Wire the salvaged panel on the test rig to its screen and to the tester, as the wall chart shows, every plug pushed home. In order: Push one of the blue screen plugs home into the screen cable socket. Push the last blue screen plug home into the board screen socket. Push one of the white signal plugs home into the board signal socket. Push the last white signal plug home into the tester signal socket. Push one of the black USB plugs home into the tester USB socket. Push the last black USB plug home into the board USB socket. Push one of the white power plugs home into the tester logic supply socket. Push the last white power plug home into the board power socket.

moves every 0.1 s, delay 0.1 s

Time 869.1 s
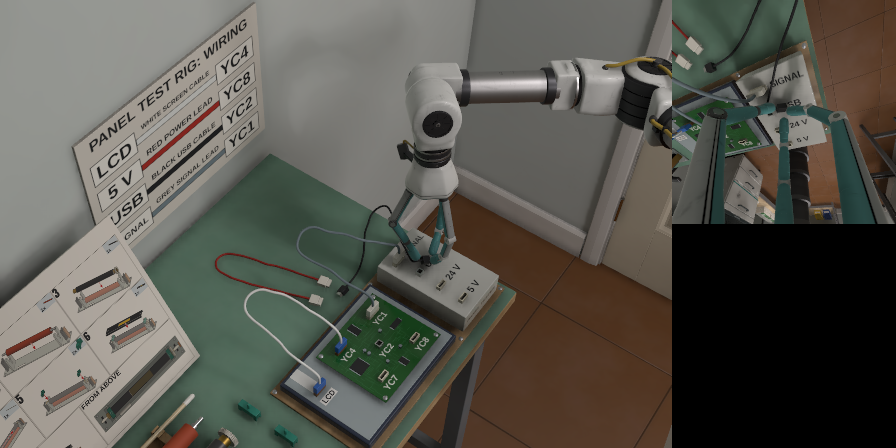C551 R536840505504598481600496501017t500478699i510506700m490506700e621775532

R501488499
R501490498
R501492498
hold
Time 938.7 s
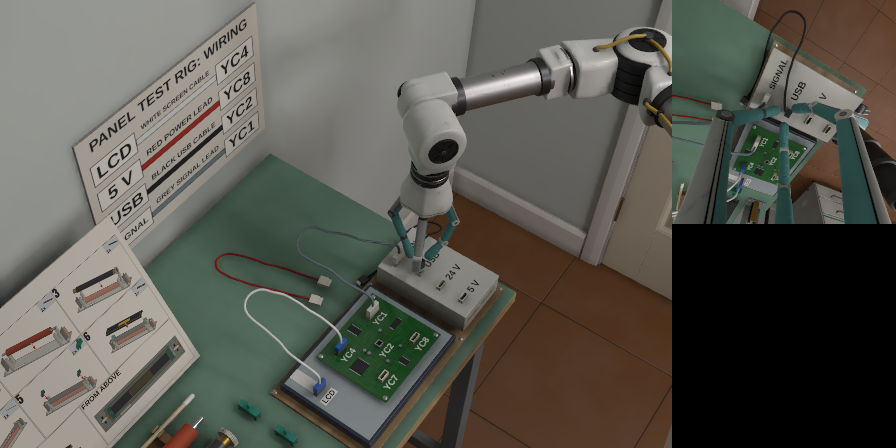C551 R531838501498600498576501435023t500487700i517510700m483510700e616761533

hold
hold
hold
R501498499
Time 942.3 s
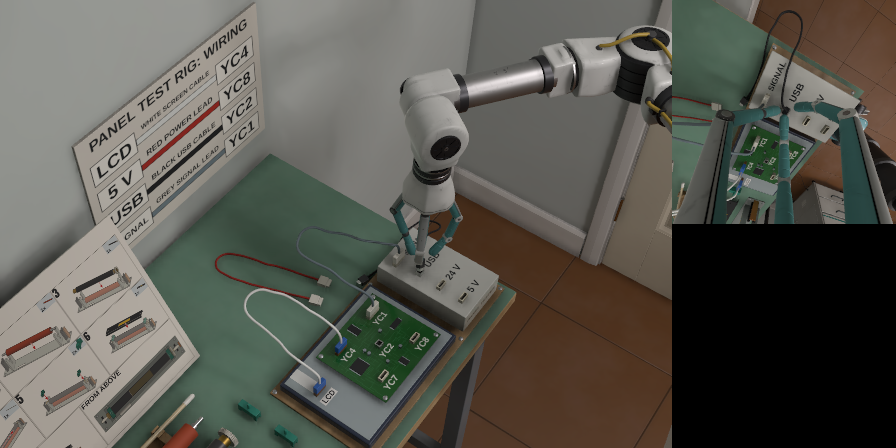C551 R532837502498600498576501435016t500487700i521512700m495503700e617761534

R501499498
hold
hold
hold
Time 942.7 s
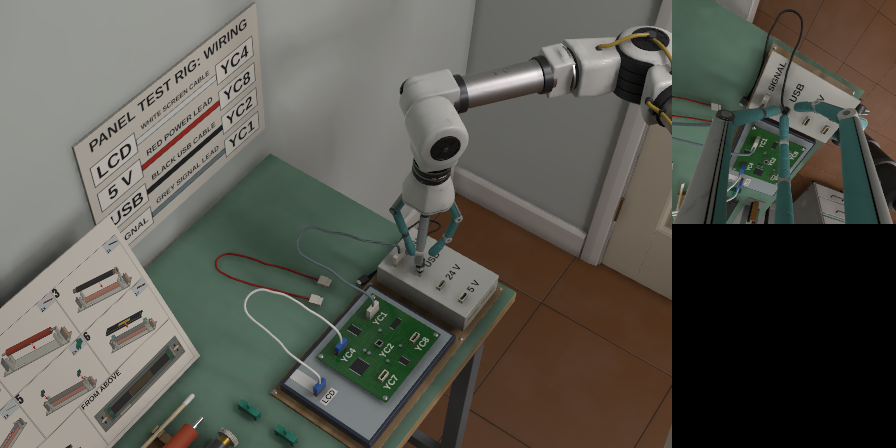C551 R532837502498600498576501435016t500487700i521512700m495503700e617761534

R500499499
hold
hold
hold
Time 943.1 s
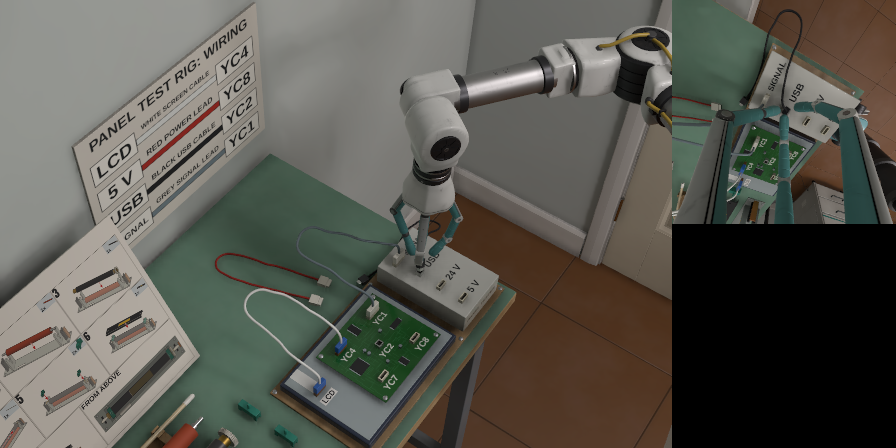C551 R532837502498600498576501435016t500487700i521512700m495503700e617761534

R501500498
hold
hold
hold
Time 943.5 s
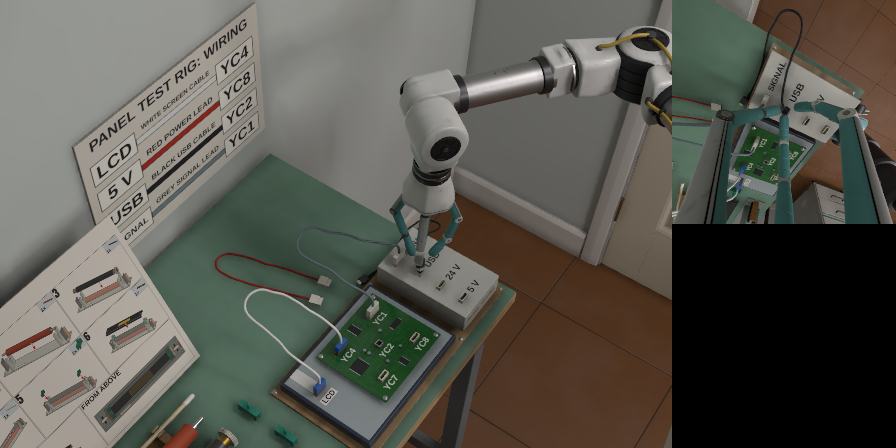C551 R532837502498600498576501435016t500487700i521512700m495503700e617761534

R500499499
Rm500499500
Rm499499500
hold
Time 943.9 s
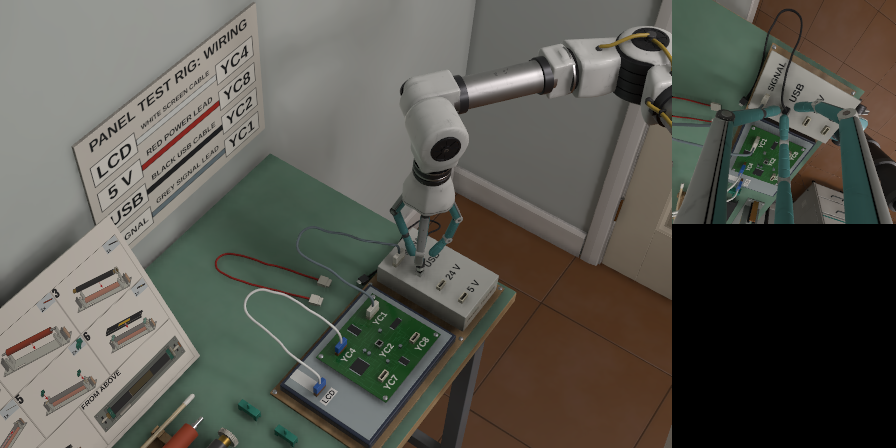C551 R532837502498600498576501435016t500487700i521512700m494503700e617761534

hold
R501500499
Rm501501500
hold
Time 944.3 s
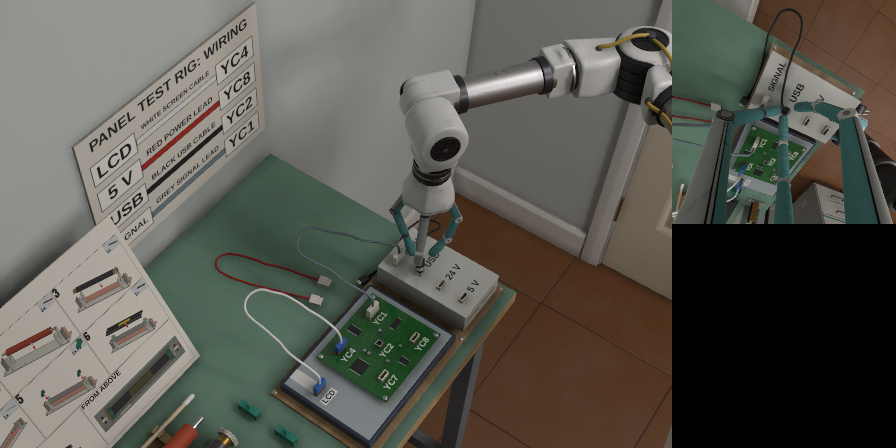C551 R532838502498600498576501435017t500487700i521512700m494502700e617761534

hold
R500499498
hold
hold
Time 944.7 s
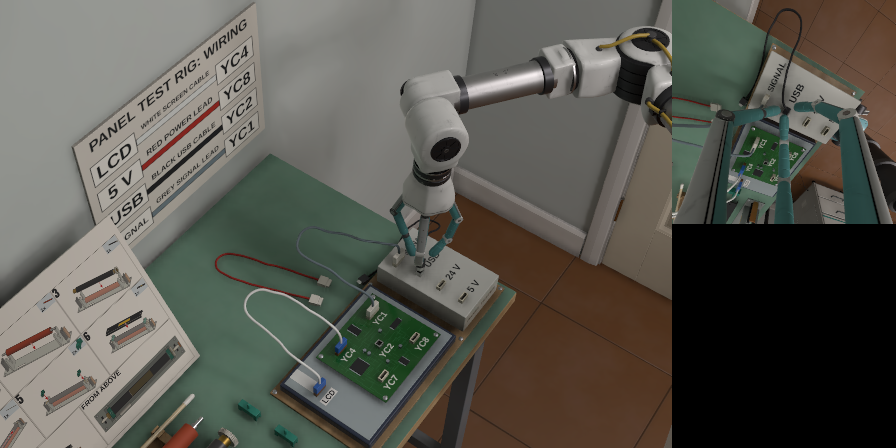C551 R532838502498600498576501435016t500487700i521512700m495503700e617761534

hold
hold
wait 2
R500500499
hold
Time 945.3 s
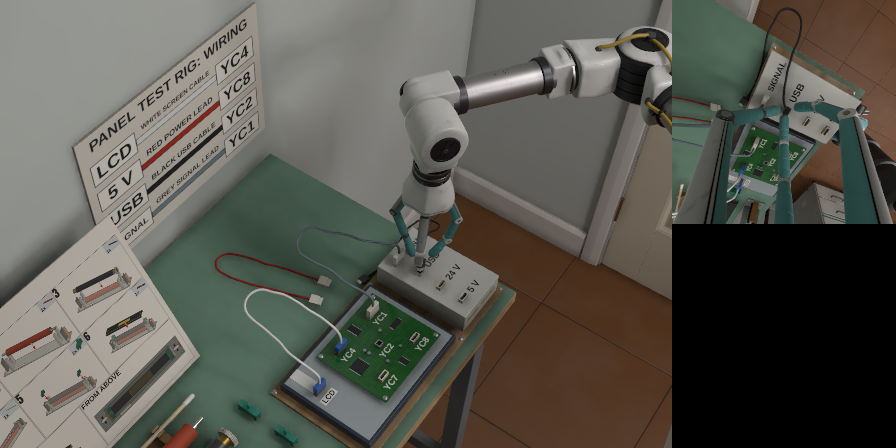C551 R532838502498600498576501435016t500487700i521512700m495503700e617761534

hold
hold
R501499498
hold
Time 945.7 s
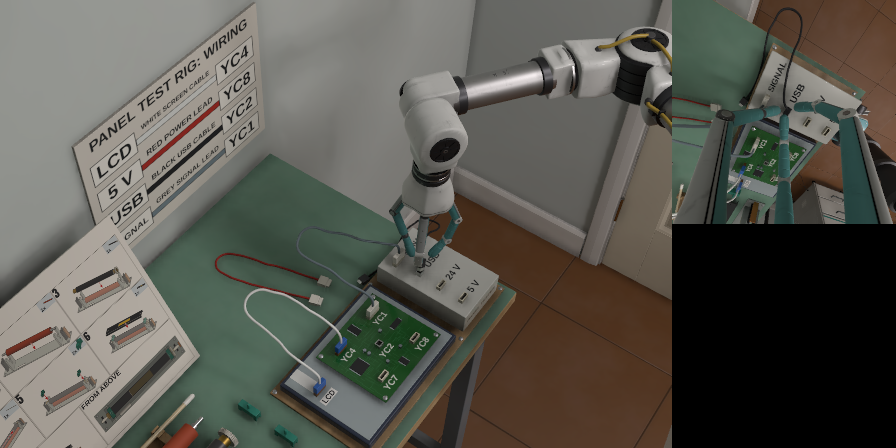C551 R531838502498600498576501435016t500487700i521512700m495503700e617762534

hold
hold
hold
R500498498
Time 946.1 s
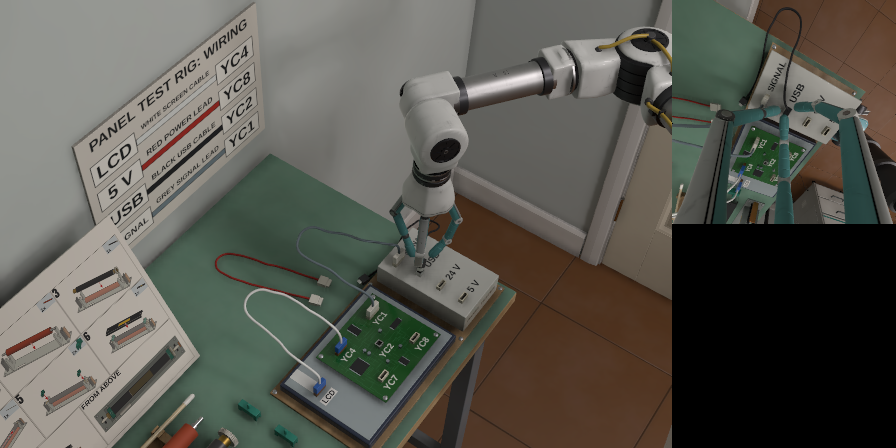C551 R532838502498600498576501435016t500487700i521512700m495503700e617762534

R500498497
R500497495
R499497494
R499497494
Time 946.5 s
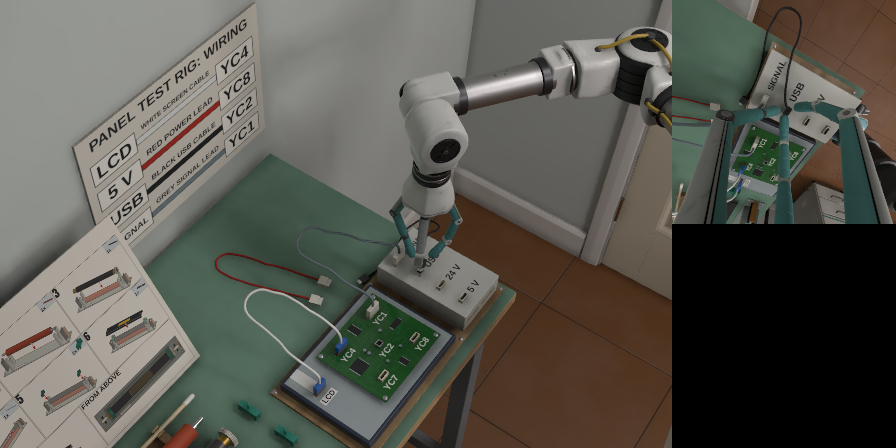C551 R531838501498600498576501435016t500487700i521512700m495503700e616761533

R499496495
R500496496
hold
hold
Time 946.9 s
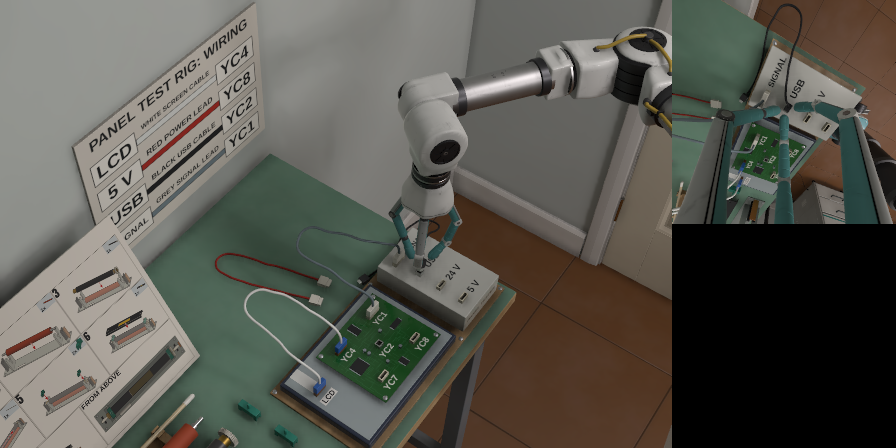C551 R531837500498600498576501435016t500487700i521512700m495503700e616761533

R500498498
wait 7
R501496498
R502494498
R503489497
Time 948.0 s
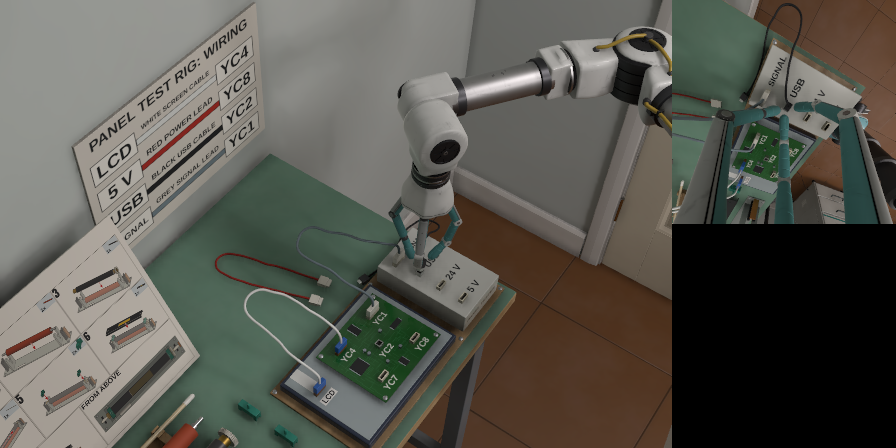C551 R531837500498600498576501435016t500487700i521512700m495503700e615761533

R504487497
R504485498499500501500
R505486500496501502500
R506489506491503505500
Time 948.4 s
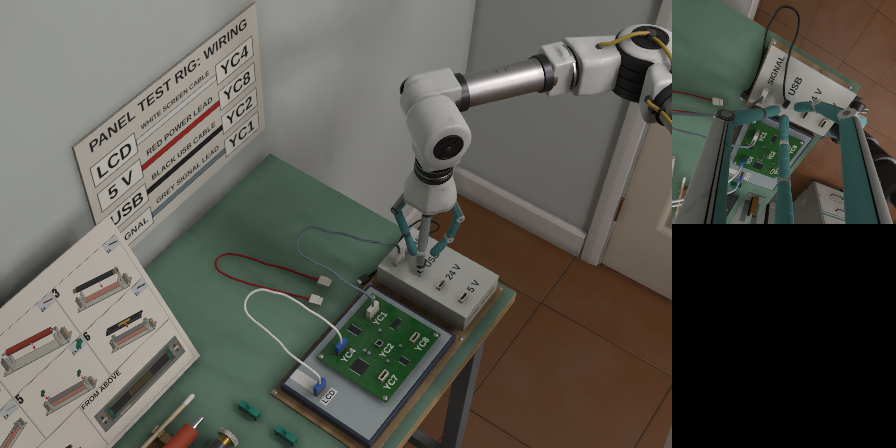C551 R532833500497600498576501435016t500487700i521512700m495503700e617760534

R508492511487504508500
R509494516484505510500
R509494517482506511500
R509495518481506511500
